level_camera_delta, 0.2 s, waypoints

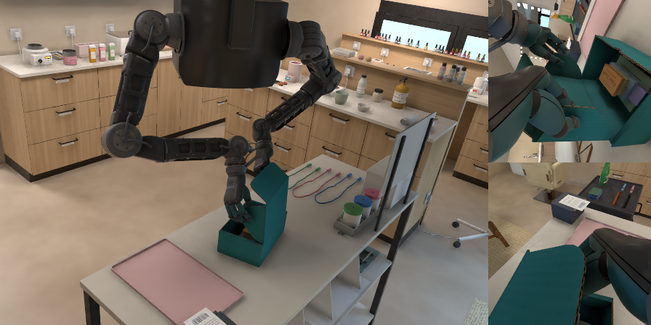R 94 738 1102, 51 85 -8, -45 18 -88, 0, tips 15 40 123, 22 52 124, 5 55 125, -12 58 121. L 177 727 1289, 56 73 -40, 47 12 87, 0, tips 17 -36 123, 21 -49 125, 5 -49 123, -12 -49 120. Base. Camera 1770, 5 45 89, 99 -11 0

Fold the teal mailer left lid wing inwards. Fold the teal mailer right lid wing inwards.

R497504507496509491500t503524488i498487494m500492496r500498499 L491507497495492494500t501477491i498517491m500505497r500501500 B500500500
